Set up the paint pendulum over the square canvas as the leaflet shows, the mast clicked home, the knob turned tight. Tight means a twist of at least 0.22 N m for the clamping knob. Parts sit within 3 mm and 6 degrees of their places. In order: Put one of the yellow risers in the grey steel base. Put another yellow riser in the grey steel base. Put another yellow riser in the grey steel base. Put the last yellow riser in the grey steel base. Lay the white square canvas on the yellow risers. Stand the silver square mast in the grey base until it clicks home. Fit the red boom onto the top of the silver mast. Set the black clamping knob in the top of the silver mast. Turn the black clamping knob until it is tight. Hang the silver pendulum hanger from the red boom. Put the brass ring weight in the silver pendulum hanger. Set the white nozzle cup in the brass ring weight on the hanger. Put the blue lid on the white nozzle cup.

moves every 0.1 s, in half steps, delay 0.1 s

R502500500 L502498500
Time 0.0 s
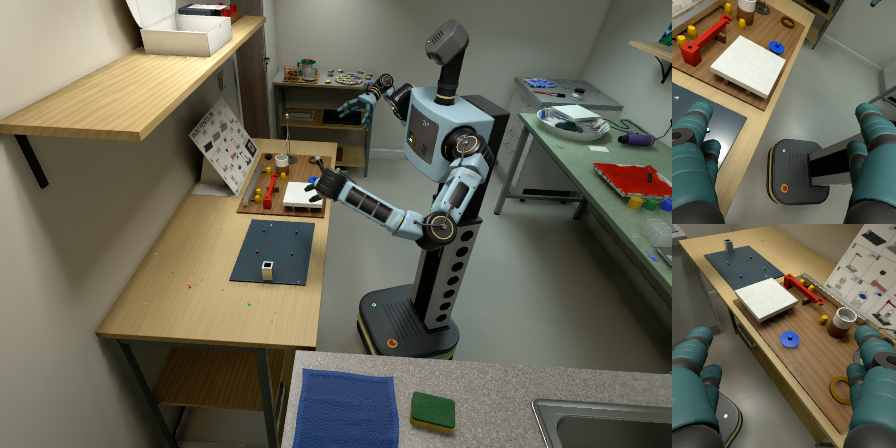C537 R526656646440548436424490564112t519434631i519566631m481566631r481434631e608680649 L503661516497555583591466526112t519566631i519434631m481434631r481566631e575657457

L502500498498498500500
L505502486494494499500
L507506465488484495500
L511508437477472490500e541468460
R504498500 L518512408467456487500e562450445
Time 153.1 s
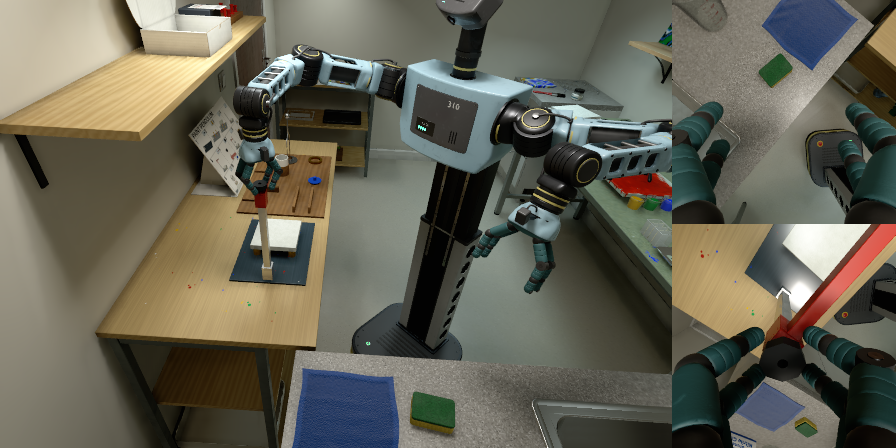C537 R458635473500600500568500573030t518477631i519523631m481524631r481476631e484578545 L591627392466591474440500580099t519558631i519443631m481442631r481558631e681579435

R502498504500360502500
R502498504500360500500
R500500502500360500500
R500500502500360500500
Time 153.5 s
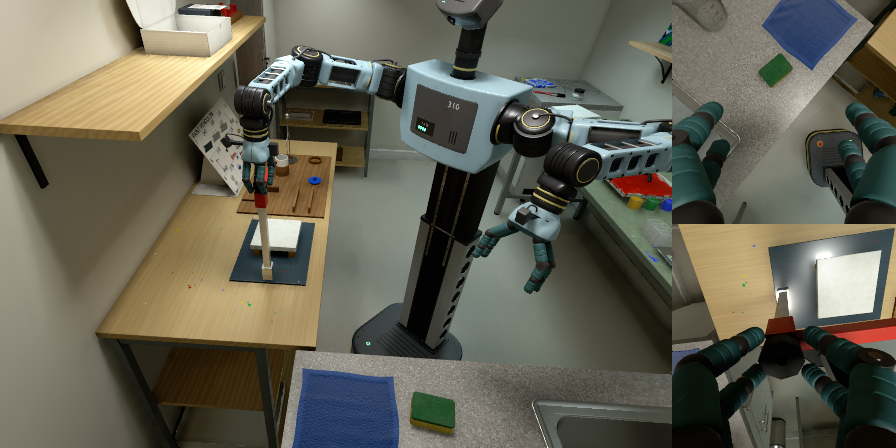C537 R458634473500600500498500600030t518477631i519523631m481524631r481476631e484578545 L591627392466591474440500580099t519558631i519443631m481442631r481558631e681579435

R500500504500360500500
R500498504498360500500
R500498504498360500500
R500500504500360500500e502500498
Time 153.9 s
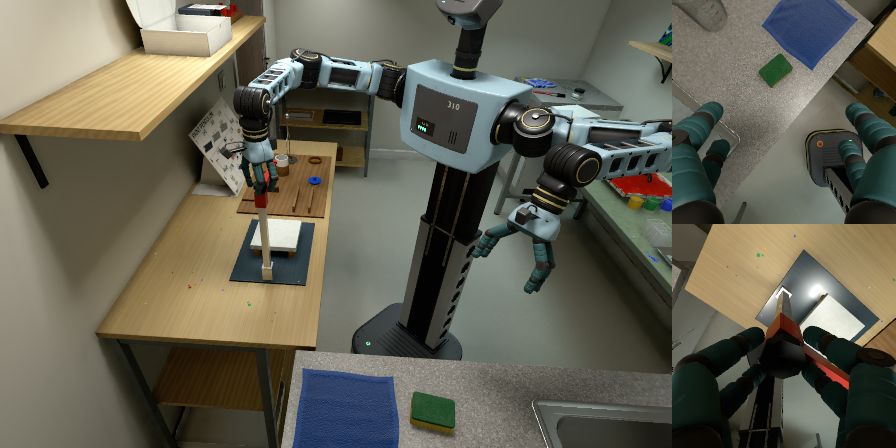C537 R458634472500600500428500569030t518477631i519523631m481524631r481476631e483580545 L591627392466591474440500580099t519558631i519443631m481442631r481558631e681579435

R500500504500360502500
R500500504500360502500
R502498502500360500500
R502498502500360500500
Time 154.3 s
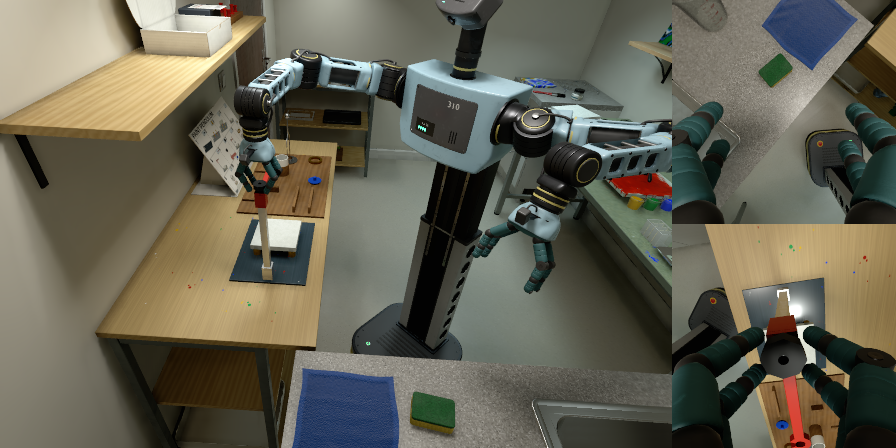C537 R458635473500600500400500499030t518477631i519523631m481524631r481476631e483580545 L591627392466591474440500580099t519558631i519443631m481442631r481558631e681579435

R500498504500362500500t500505500i500495500m500495500r500505500
R500500504500380500500
R500500504500402500500i500495500m500495500r500505500
R500500504500438500500t500505500i500498500m500495500r500505500
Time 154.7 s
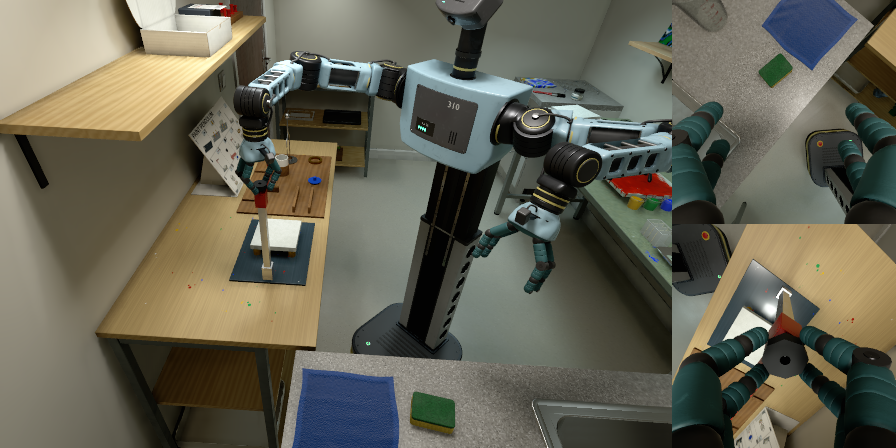C537 R458635473500600500424500435023t518481631i519520631m481519631r481480631e483581545 L591627392466591474440500580099t519558631i519443631m481442631r481558631e681579435

Ri500499500m500495500r500505500
R502498504t500504499i500492498m500493498r500506498
Rt500511495i500479491m500482492r500518492
Rt500517492i500471486m500474486r500525487
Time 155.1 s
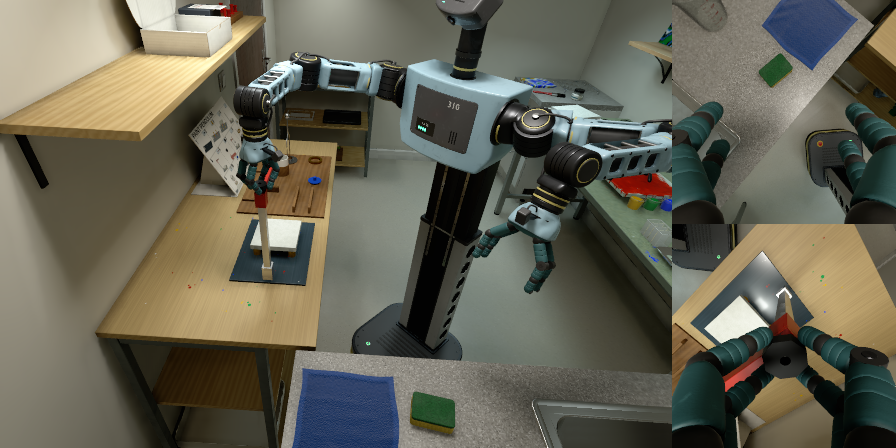C537 R458635472500600500434500425016t518484631i519517631m481516631r481487630e483582545 L591627392466591474440500580099t519558631i519443631m481442631r481558631e681579435

Rt500515493i500476488m500476488r500520490
R502496504500512500500t500513494i500479490m500479490r500517492
R502496504500534500500i500479490m500479490
R502496504500568500500r500518491
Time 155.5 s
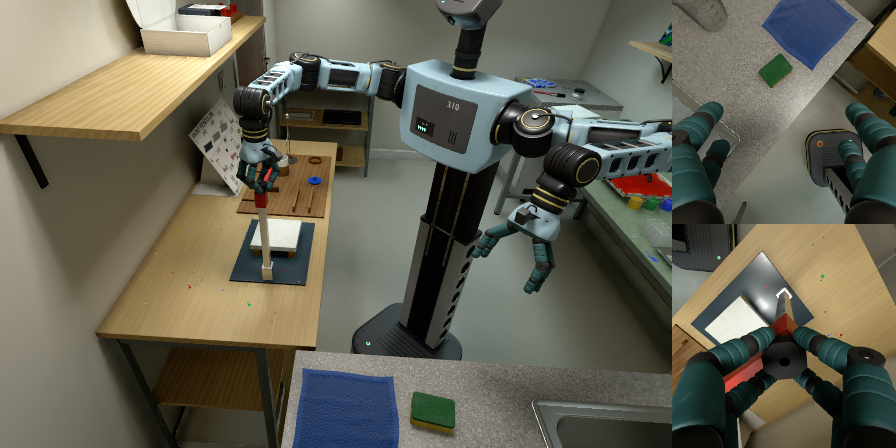C537 R458635472500600500429500429013t519486630i519515630m481514630r481488629e483582545 L591627392466591474440500580099t519558631i519443631m481442631r481558631e681579435

R502496504498604500500t500513494i500478489m500478489
R502496504498630500500e502490498
R502496504498644500500t499516492i500474486m500475486r500522488
R502496504500648500500t499518491i500471484m500472484r500525486
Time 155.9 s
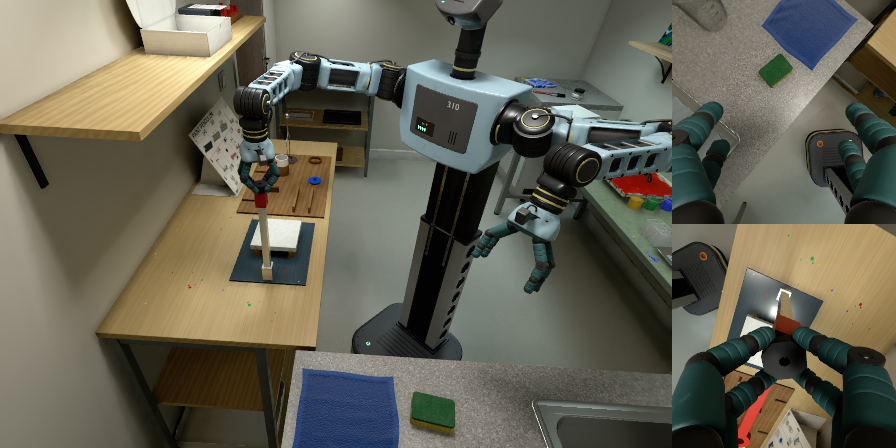C537 R458635472500600500401500485013t519486629i519515630m481513630r481488629e483581546 L591627392466591474440500580099t519558631i519443631m481442631r481558631e681579435

R502496504500650500500t499520489i500468481m500469481r500528483
R500496504500652500500t499521489i500468480r500528482
R500496504500652500500
R500496504498652500500t499520490i500469481r500528483
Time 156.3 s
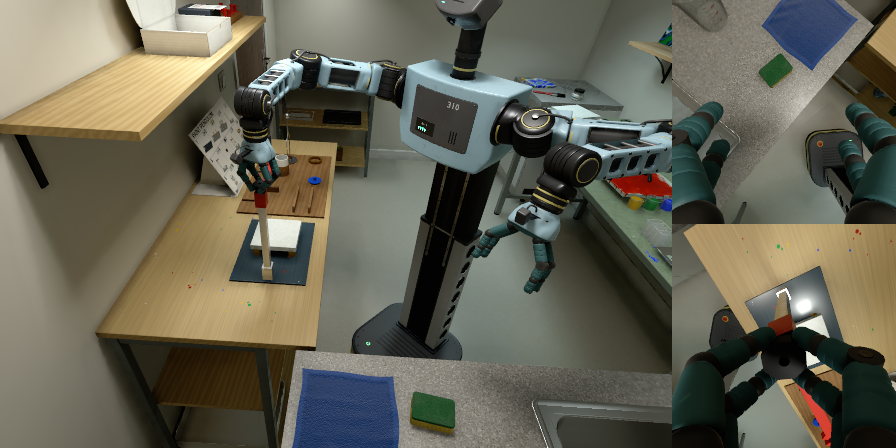C537 R458635472500600500422500563012t519486629i519514630m481513630r481489629e483580545 L591627392466591474440500580099t519558631i519443631m481442631r481558631e681579435

R500496504498650500500e504486498
R500496506498650500500
R500496506500650498500
R500496506500634498500
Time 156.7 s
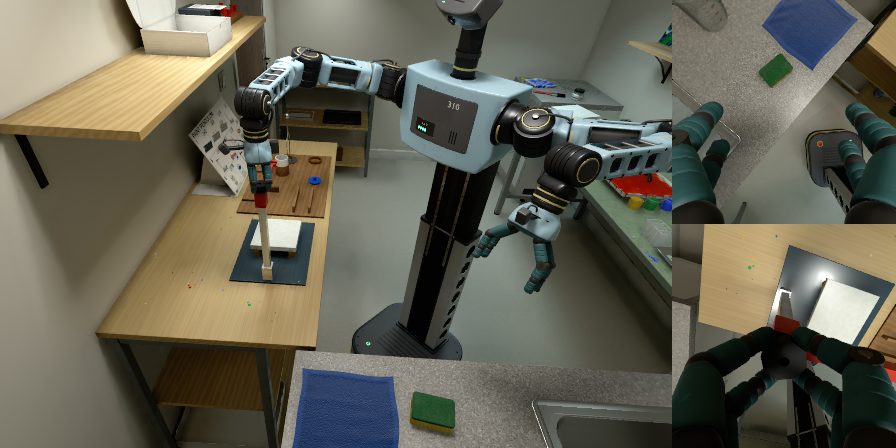C537 R458635472500600500494500600012t519486629i519514630m481513630r481489629e484578545 L591627391466591474440500580099t519558631i519443631m481442631r481558631e681579435

R500496506500606500500
R500496506500578500500
R500496506500560500500
R500496506498552500500
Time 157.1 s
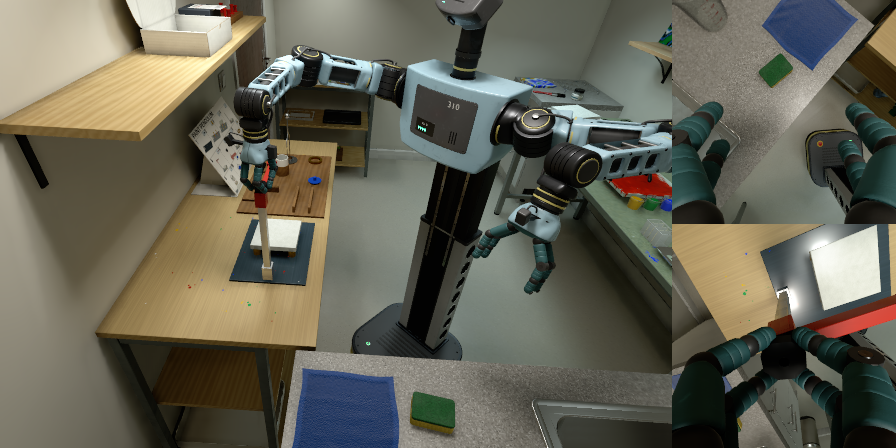C537 R458635472500600500545500589012t519486629i519514630m481513630r481489629e484578545 L591627391466591474440500580099t519558631i519443631m481442631r481558631e681579435

R500496506498550500500
R501494508500550500500
R501494508500550500500
R500496506500550500500
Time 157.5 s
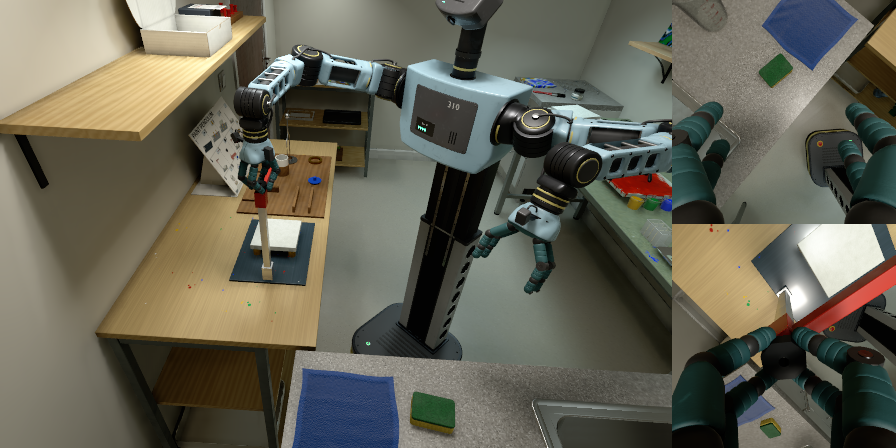C537 R458635472500600500568500573012t519486629i519514630m481513630r481489629e484577545 L591627391466591474440500580099t519558631i519443631m481442631r481558631e681579435

R501496508500550500500
R501494508500550500500
R501494508500550500500
R501496508500566500500
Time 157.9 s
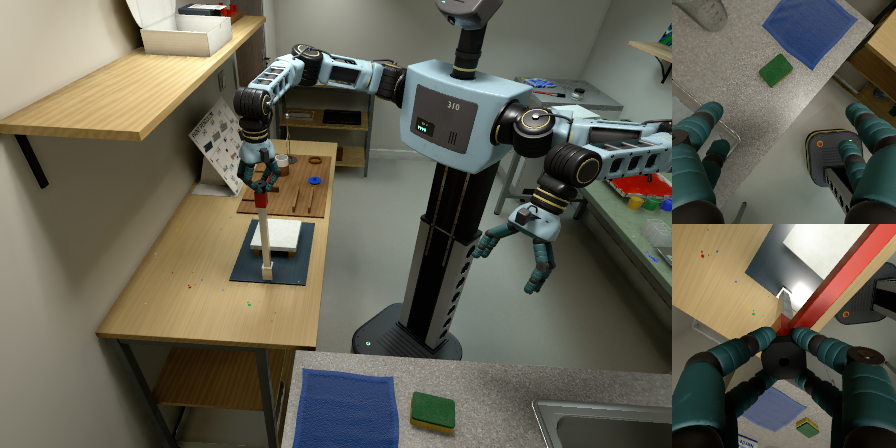C537 R458635472500600500586500552012t519486629i519514630m481513630r481489629e484577545 L591627391466591474440500580099t519558631i519443631m481442631r481558631e681579435

R501496508498596500500
R501494508498624500500e503488494
R501494508500642500500e505486494
R501494508500648498500e505486492
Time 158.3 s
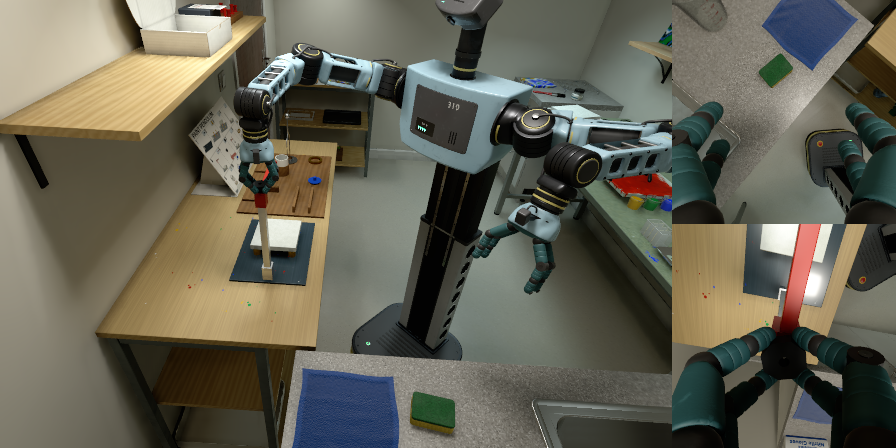C537 R458635472500600500600500495012t519486629i519514630m481513630r481489629e484576545 L591627391466591475440500580099t519558631i519443631m481442631r481558631e681579435

R503494508500650498500
R503494508500650500500
R503494508500652500500
R503494508500640500500
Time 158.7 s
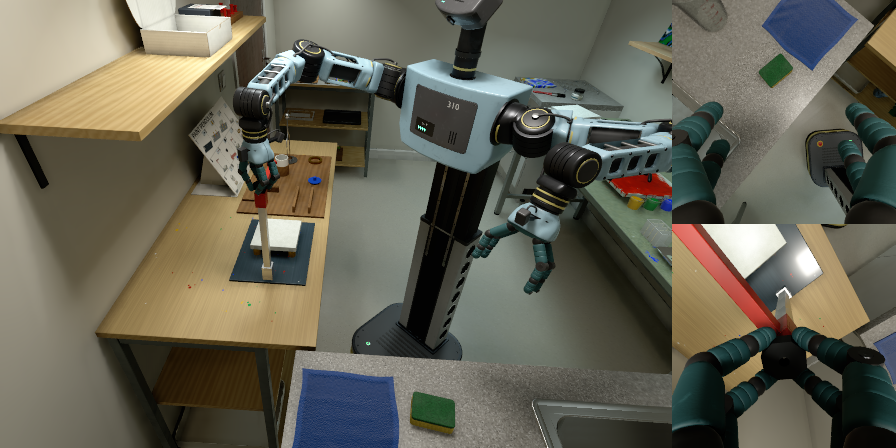C537 R458635472500600500563500422012t519486629i519514630m481513630r481489629e485574545 L591627391466591474440500580099t519558631i519443631m481442631r481558631e681579435

R503494508498616500500i501469481m501470481r501527483
R502494506498584500500t499510496i501483493m501483493r501515493
R502496506500550500500t500501500i500501500m500500501r500500501
R502496506500526500500t500498500i500502500m500502500r500498500
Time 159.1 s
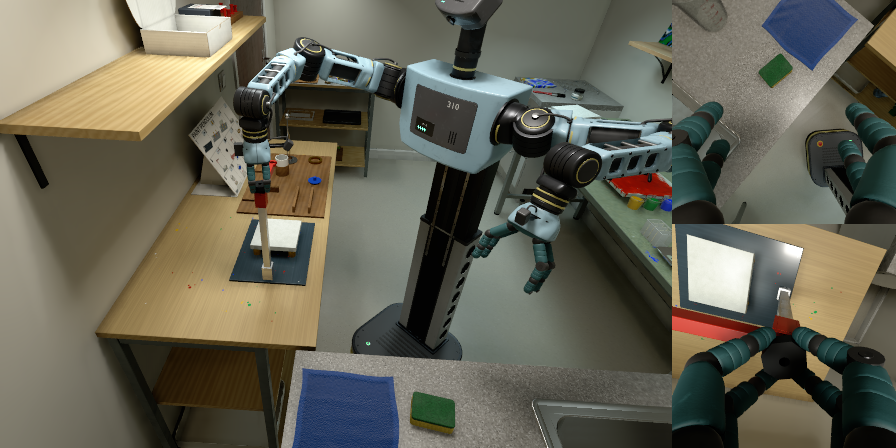C537 R458635472500600500514500401014t519485630i519515630m481514630r481488629e485573545 L591627392466591474440500580099t519558631i519443631m481442631r481558631e681579435

R502498506500512500500t500496500i500503500m500503500r500496500
R502498504500494500500t500494500i500505500m500506499r500492500
R502498504500468500500t500492501i500506500m500507500r500490501
R502498504500434500500t500495501i500506500m500507500r500491501
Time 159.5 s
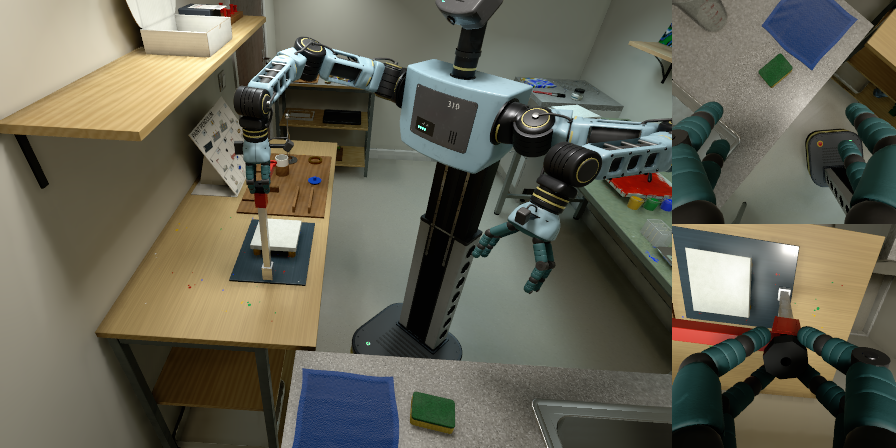C537 R458635473499600500514500401025t519480630i519521631m481520630r481481630e485573545 L591627392466591474440500580099t519558631i519443631m481442631r481558631e681579435

R500500504500402500500i500503500m500504500r500495501
R500500504500380500500
R500500502500366500500
R500500504500362500500e500506496
